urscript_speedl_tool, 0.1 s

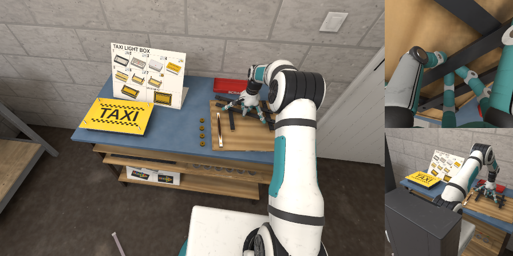R 285 760 676, 0 100 0, 40 0 92, 21, tips 0 -19 146, 112 -37 130, 10 15 146, -10 15 146, -107 -35 134. Base. Head 8 53. Camera 796, 0 80 60, 100 0 0

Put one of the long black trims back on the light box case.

speedl(in_tool([0.003, -0.001, -0.012, 0.00, 0.00, 0.00]), a=5)
rq_move(247)
set_thumb([0.000, 0.011, -0.010])
set_index([-0.019, 0.004, 0.014])
set_middle([0.000, 0.000, 0.000])
set_ring([0.000, 0.000, 0.000])
set_little([0.024, 0.005, 0.018])
set_base([0.000, 0.000, 0.00])
set_head([0.00, 0.00])
